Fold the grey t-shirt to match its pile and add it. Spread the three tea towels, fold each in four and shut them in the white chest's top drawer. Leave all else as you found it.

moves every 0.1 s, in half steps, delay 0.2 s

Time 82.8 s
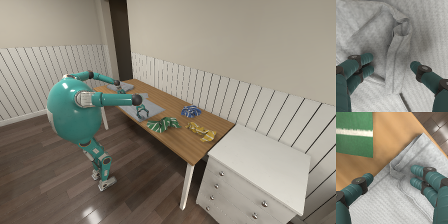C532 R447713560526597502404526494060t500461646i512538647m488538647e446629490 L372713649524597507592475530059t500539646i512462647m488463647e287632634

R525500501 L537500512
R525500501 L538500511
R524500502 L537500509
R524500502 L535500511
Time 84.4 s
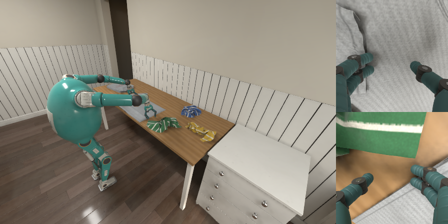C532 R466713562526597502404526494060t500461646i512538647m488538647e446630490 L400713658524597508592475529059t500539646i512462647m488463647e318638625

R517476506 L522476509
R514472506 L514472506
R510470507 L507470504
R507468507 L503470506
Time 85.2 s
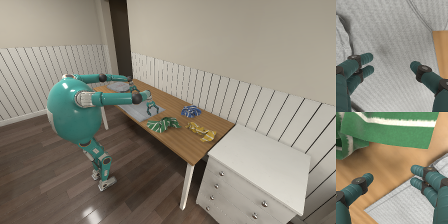C532 R472702565526597502404526494060t500461646i512538647m488538647e446625491 L405702661524597508592475529059t500539646i512462647m488463647e326633621

R497482506 L497482503
L499490501
hold
R499502499499500501500
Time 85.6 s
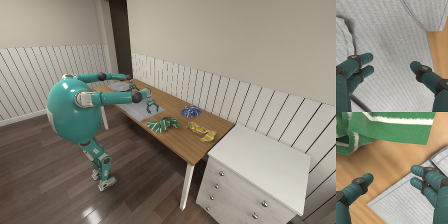C532 R471698566526597502404526494060t500461646i512538647m488538647e446624492 L404698662524597508592475529059t500539646i512462647m488463647e325631622

R500500500
hold
R500500500 B501500500
B507500496
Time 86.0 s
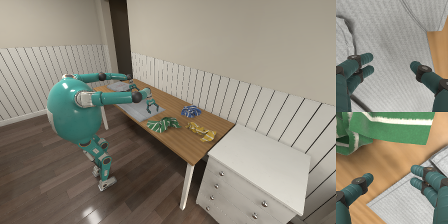C532 R471698566525597502404526494060t500461646i512538647m488538647e446624492 L404698662524597508592475529059t500539646i512462647m488463647e325631622

B518501490
B532501483
B544501477
B554501472
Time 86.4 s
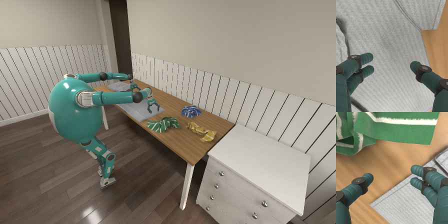C532 R475698566526597502404526496060t500461646i512538647m488538647e448624493 L410697663525597508593474527059t500539646i512462647m488463647e329631624

B560501469
B562501467
B562501467
B559501468
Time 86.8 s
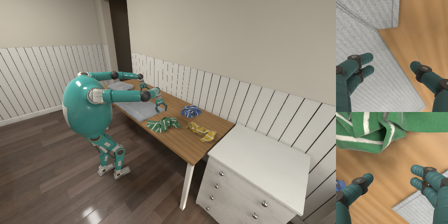C532 R496698570526597499403526504060t500461646i512538647m488538647e462624499 L440698673525597505595474519059t500539646i512462647m488463647e353631639

B553500471
B544500476
B533501483
B520501489
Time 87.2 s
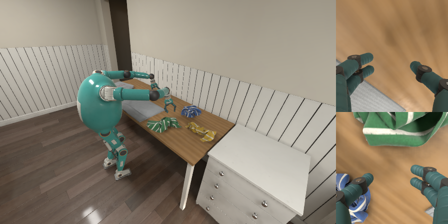C532 R521699572525597496404525514060t500461646i512538647m488538647e481624504 L476698679525597503596475510059t500539646i512462647m488463647e389631656

hold
hold
hold
hold
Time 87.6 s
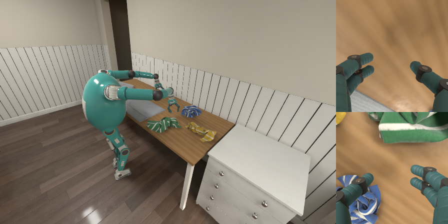C532 R525698571525597496405525515060t500461646i512538647m488538647e484624505 L482698680525597502596475508059t500539646i512462647m488463647e396631659

hold
hold
hold
hold
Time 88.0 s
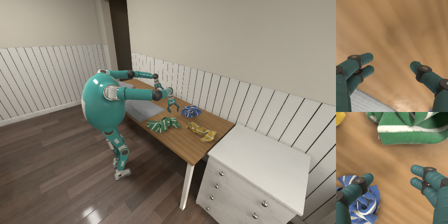C532 R525699571525597496405525515060t500461646i512538647m488538647e484624505 L482698680525597502596475508059t500539646i512462647m488463647e395631659

hold
hold
R492500512501498503500t500501500i500499500m500499500 L485500512499494502500i500501500
R485500523 L469500522498488503500t500499500m500501500
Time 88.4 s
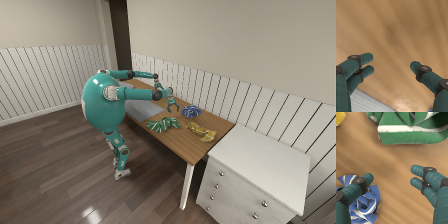C532 R525698571525597496405526515060t500461646i512538647m488538647e484624505 L482698680525597502596475508059t500539646i512462647m488463647e395631659

R477498535499496504500t500504500i500497500m500497500 L453500531497482505500t500495499i500503499m500503499
R471500541500494507500t500503500i500497500m500497500 L444502538496478507500t500497500i500503500m500503500
R468502546502494508500t500506499i500495499m500495499 L440502544496476507500t500494499i500505499m500505499
R468502546500494507500t500503500i500497500m500497500 L438502543496474507500t500498500i500503500m500503500
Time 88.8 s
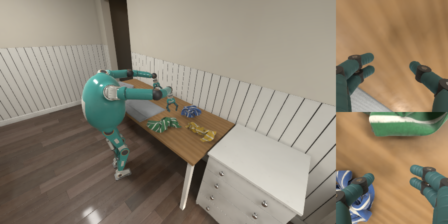C532 R521698577522597497403523513056t500463646i512536647m488537647e484624508 L474698685522597503596477519055t500536645i512464646m488464646e391630663

R469502547500494507500t500505499i500496499m500496499 L438502543496472507500t500495500i500503500m500503500
R469502547502494508500t500501500i500498500m500498500 L441504543495472508500t500499500
R469504544501494510500t500504500i500497500m500497500 L442506541495472508500t500497500i500502500m500502500
R471506541501494510500t500501501i500498501 L446504539495472508500t500499500i500502500m500502500
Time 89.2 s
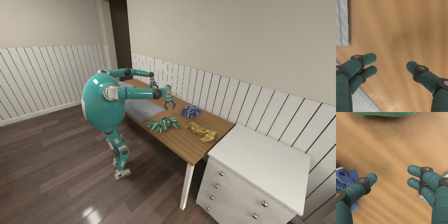C532 R513699588516599498402516508047t500468645i512532646m488532646e483627518 L459699696516599504590484541046t500531645i512468646m488468646e379629671

R474506540502494508500t500504500i500497500m500497500 L448506540496474509500t500497500i500502500m500502500
R474508540500494507500t500501500i500498500 L449508538497474508500t500499500i500503500m500503500
R473508537500494507500t500504499i500497500m500497500e487502537 L451508535496472507500t500497500
R473508537502494508500t500501500 L453508536495472508500t500492498i500506499m500506499
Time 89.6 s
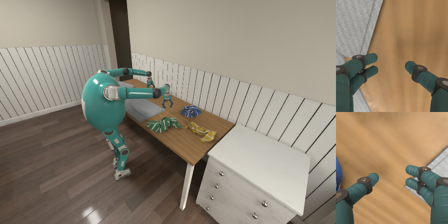C532 R507700597509600499401509504041t500471645i512529646m488529646e480629526 L447700704509600504581490558042t500529645i512470646m488470646e374628674

R474508536502494508500t500504499i500497500m500497500 L456510534495472508500t500499500i500501500m500501500
R475514534501494510500t500501500 L457514532495472508500t500494499i500505499m500505499
R479514532500494507500t500504500i500497500m500497500 L457514532496474507500t500502501i500501501m500501501
R479516532501494506500t500499500i500500501m500501500 L461516530498476506500t500497500i500502500m500502500
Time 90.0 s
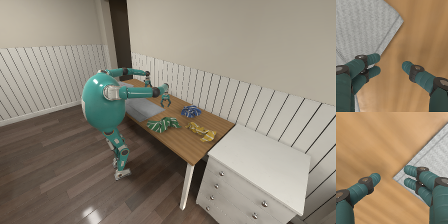C532 R501702604504600500400504500036t500473645i512527646m488527646e478630532 L438702711503600501569497573035t500525645i512473646m488474646e372629675

R480526527t500504499i500496499m500497499 L466526526499480504500t500503501i500500501m500499501
R484536521t500498500i500501500m500500501 L474536521499486502500
R488536514t500499501m500500501 L480536516500490500500
R492526512i500502501 L488526511500492500500
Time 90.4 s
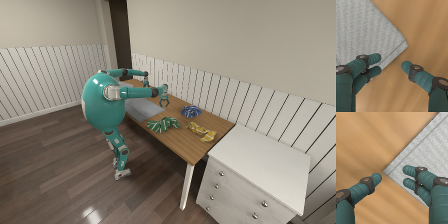C532 R497707610500600500400500497032t500476644i512524646m488525646e475633539 L430707717500600500555500583033t500525645i512475646m488475647e370631676

R496514507 L494514506
hold
hold
L500500500
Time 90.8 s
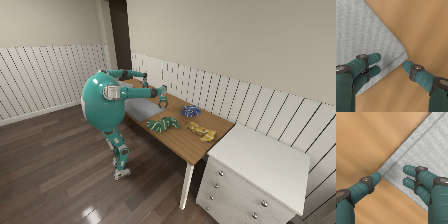C532 R495712612500600500400500497035t500474646i512526647m488526647e472637542 L428711719500600499552501586035t500527645i512475647m488474647e370635675

R501502498
R503510499 L500510500
R503518499 L500518500
R501522498 L500522500
R504518498 L499520502
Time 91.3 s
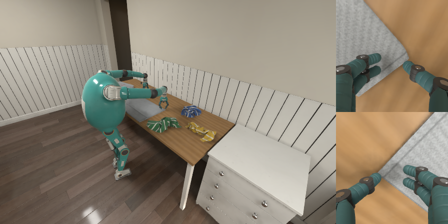C532 R496714612500600500400500497035t500474646i512526647m488526647e472638542 L428714719500600499552501586035t500527646i512475647m488474647e371636675

R503510499 L500512500
R500504500
L500500500
hold
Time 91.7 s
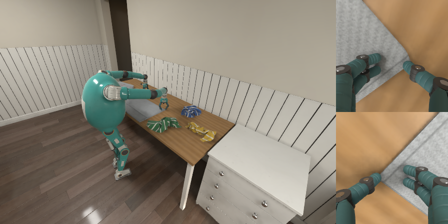C532 R496716612500600500400500497035t500474646i512526647m488526647e471639543 L428716719500600500552501586035t500527645i512475647m488474647e372638674

hold
R500504500 L500504500
R500506500 L500506500
R500506500 L500506500
R500506500 L500506500
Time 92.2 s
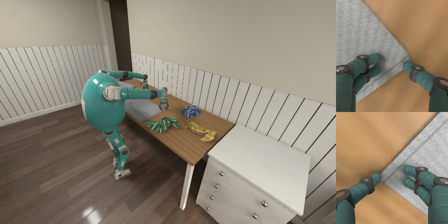C532 R496717612500600500400500497035t500474646i512526647m488525647e471640543 L428717719500600499552501586035t500527646i512475647m488474647e372638674

R500508500 L500508500
Ri500500499 L500508500
Rm500501500 Li500499500
hold
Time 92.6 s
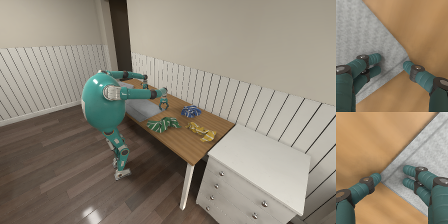C532 R496717612500600500400500497034t500474646i512525647m488525647e471640543 L428717719500600500552501586035t500527646i512475646m488475647e372638673

hold
Ri500500501
Li500498501
Ri500501501m500502501
Rt500502500i500499501m500499501
Rt500506499i500497500m500497500 Lt500494498i500504499m500505499
Rt500511496i500493498m500493498 Lt500488496i500508498m500509498
Rt500513496i500490498m500490498 L502504501t500484495i500512497m500512497
R503504499t500511496i500491498m500491498 Lt500485495i500512497m500513497
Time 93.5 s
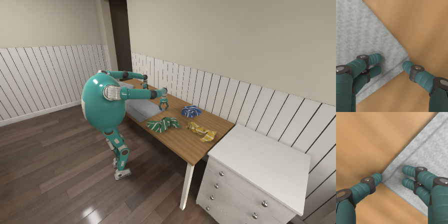C532 R495717612500600500400500497026t500479644i512523646m488522646e471640543 L428718718500600499552501586026t500522644i512478645m488478646e373639673

Rt500507498i500493499m500493499 L501502503t500488496i500511497m500511497
R503504499t500502500i500496500m500497500 L499502502t500495500i500506500m500506499
Rt500499502i500499501m500500501 L500504500t500501502i500501501m500501501
Rt500497502i500501501 Lt500505504i500498502m500498502
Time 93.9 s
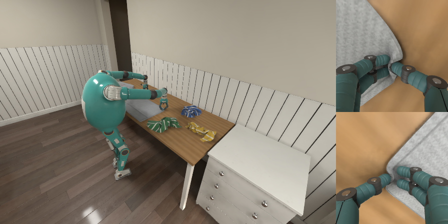C532 R496718612500600500400500497007t500490641i512514644m488514644e471640543 L428718719500600499552501586000t500506639i512490643m488491643e372639674

R501506498t500497502m500502501 L500508500i500498502m500498502
R501508498t500497502i500502501m500502501 Lt500504503i500497502m500497502
Rt500497502 Lt500504502
R500510500 L500510500i500497502
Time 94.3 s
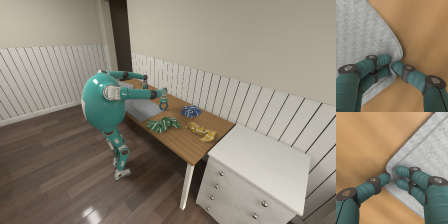C532 R496717612500600501400500497011t500487643i512514645m488514645e471640543 L428718719500600500552500586003t500510643i512490644m488490644e373639673

Ri500502502m500502502 Lm500497502
R500508500m500503502 Lt500504502i500497502
Rt500498501i500503502 L500508500t500505502i500495502m500496502
Rt500497501i500504502m500505502 Lt500507502i500493502m500493502
R501506498t500496501i500505502 L500508500t500508502i500492502m500492502
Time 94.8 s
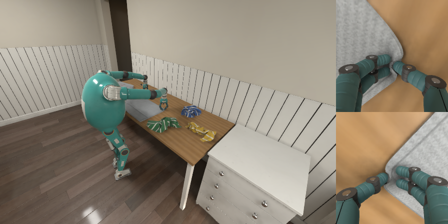C532 R496717612500600501400500497012t500485645i512514645m488514645e471640543 L428718719500600500552500586004t500511643i512490644m488490644e373639673

Rt500495501m500506502 Lt500508502i500492502m500491502
Rt500495500i500506502m500506502 L500506500t500508502i500492502m500492502
R500506500t500498500i500504502m500504502 Lt500505502i500495502m500494502
Rt500501500 Lt500503501m500496501
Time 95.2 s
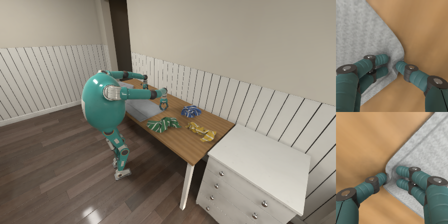C532 R496717612500600501400500497016t500482645i512515645m488515645e471640543 L428718719500600500552500586014t500516644i512485645m488485645e373639673

R500506500t500506498i500500501m500500501 L499506497t500496499i500502500m500502500
Rt500510497i500496499m500496499 L499506497500500500500t500491497i500506499m500506499
Rt500514494i500492497m500492497 Lt500485495i500510497m500511497
Rt500517492i500488495m500488495 Lt500481491i500514494m500515494
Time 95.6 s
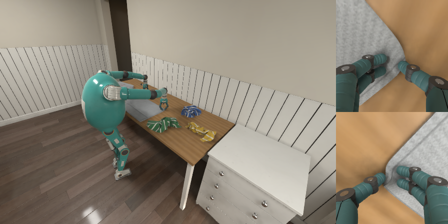C532 R496717612500600500400500497014t500483644i512515645m488515645e471640543 L428717719500600500552500586015t500517644i512485645m488484646e372638674

Rt500516493i500487495m500487495 L501506503t500483491i500514494m500515494
Rt500513495i500488496m500488496 Lt500488494i500511496m500511496
R500504500t500511495 L500504500t500491496i500509497m500508497
R500506500t500510495i500490496m500489496 Lt500492497i500508498m500507498
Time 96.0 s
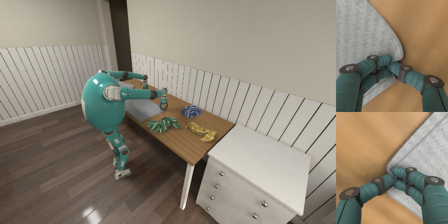C532 R496718612500600500400500497000t500496640i512508643m488509643e471640543 L428718719500600500552500586000t500505640i512492643m488493643e372639674

R500508500t500508497i500492497m500491497 L500508500t500493498i500507498m500506498
Rt500505498i500494498m500493498 Lt500495499i500505499m500505499
R500510500t500503499i500496499m500495499 L498510499t500496499i500504499m500504499
Rt500501500i500497499m500496499 Lt500499500i500503500m500502500
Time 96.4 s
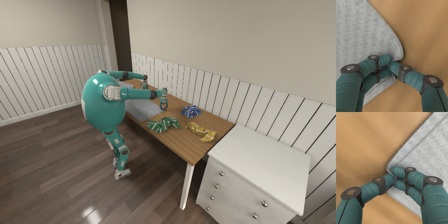C532 R496718612500600501400500497000t500495641i512508644m488509644e471640543 L428718719500600500552500586000t500505641i512492644m488493644e373639673

Rt500502500 Lt500498500m500502500
Rt500507498i500493498m500492498 L500510500t500495499i500505499m500504499
R500508500t500510495i500491496m500490496 Lt500492497i500507498m500507498
Rt500519489i500483493m500482492 L500510500t500483490i500514493m500514493
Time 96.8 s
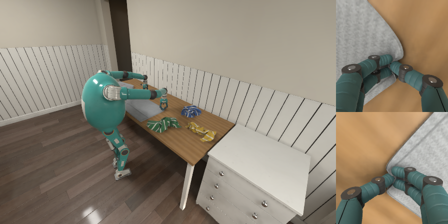C532 R496718612500600501400500497000t500495642i512507644m488508644e471641543 L428718719500600500552500586000t500506643i512493644m488493644e373639673

Rt500521487i500482491m500481491 L500508500t500478486i500519491m500519491
Li500519490m500519490
Rt500521487m500481491 Lt500478486
hold
Ri500482491
R500506500
R500504500 L500504500
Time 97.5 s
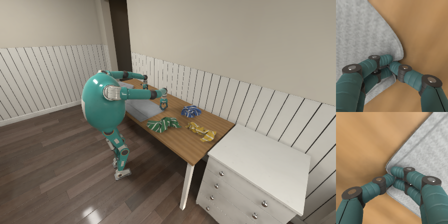C532 R496718612500600501400500497000t500495642i512506644m488508644e471641543 L428718719500600500552500586000t500505642i512493644m488494644e372639673

R500500500m500480490 L498500499
R499494497 L498492499
R498488496 L497486498
R497484498 L498482496
R497486498 L497484498
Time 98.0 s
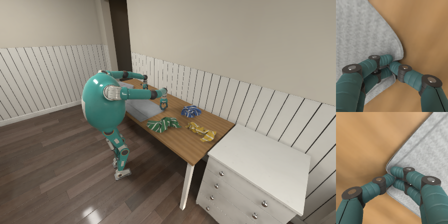C532 R496717611500600500400500497000t500495642i512506644m488508645e472640542 L428717719500600500552500586000t500505642i512493644m488494644e371638674

R497488498 L498486496
R497488498 L498486496
R497490498 L497488498
R499494497 L498494499
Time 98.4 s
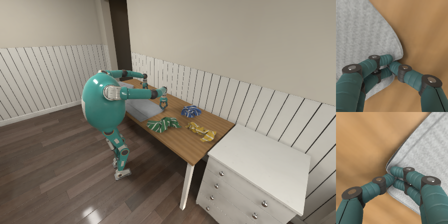C532 R495714611500600500400500497000t500495642i512506644m488508645e473638541 L427713718500600500552500586000t500505642i512493644m488495644e368635676

hold
R500502500 L500500500
hold
hold
